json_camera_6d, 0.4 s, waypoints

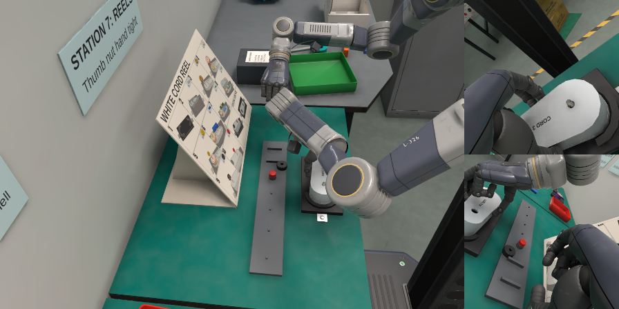R 140 -136 1109, -1 91 41, -22 39 -89, 14, tips 17 26 106, 17 68 108, 6 43 74, -10 40 66, -22 39 60. L 245 52 1005, 6 73 69, -99 -5 13, 56, tips 15 -10 125, 24 -82 125, 7 -81 125, -10 -42 56, -22 -42 51. Base. Camera 794, -6 -72 -69
{"right": {"position": [0.140, -0.136, 1.109], "rotation": [0.976, 0.098, -0.194, -0.217, 0.393, -0.893], "gripper": 0.014, "thumb": [0.017, 0.026, 0.106], "index": [0.017, 0.068, 0.108], "middle": [0.006, 0.043, 0.074], "ring": [-0.010, 0.040, 0.066], "little": [-0.022, 0.039, 0.060]}, "left": {"position": [0.245, 0.052, 1.005], "rotation": [-0.130, 0.687, -0.715, -0.990, -0.049, 0.133], "gripper": 0.056, "thumb": [0.015, -0.010, 0.125], "index": [0.024, -0.082, 0.125], "middle": [0.007, -0.081, 0.125], "ring": [-0.010, -0.042, 0.056], "little": [-0.022, -0.042, 0.051]}, "base": [0.000, 0.000, 0.000]}

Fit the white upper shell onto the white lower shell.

{"right": {"position": [0.140, -0.136, 1.110], "rotation": [0.976, 0.098, -0.194, -0.217, 0.393, -0.893], "gripper": 0.015, "thumb": [0.018, 0.026, 0.107], "index": [0.017, 0.067, 0.108], "middle": [0.006, 0.044, 0.074], "ring": [-0.010, 0.040, 0.065], "little": [-0.021, 0.039, 0.060]}, "left": {"position": [0.244, 0.052, 1.005], "rotation": [-0.130, 0.687, -0.715, -0.990, -0.049, 0.133], "gripper": 0.065, "thumb": [0.015, -0.007, 0.125], "index": [0.024, -0.086, 0.125], "middle": [0.007, -0.086, 0.125], "ring": [-0.010, -0.041, 0.057], "little": [-0.022, -0.041, 0.052]}, "base": [0.000, 0.000, 0.000]}
